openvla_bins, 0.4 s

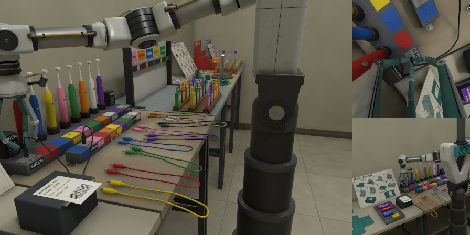R -438 77 784, 1 95 32, 22 31 -93, 20, tips 0 -16 200, 14 9 200, -14 8 200. Base. Camera 391, -1 -95 -31

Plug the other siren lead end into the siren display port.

128 128 128 128 128 128 12 128 133 128 124 126 128 132 125 128 128 128 128
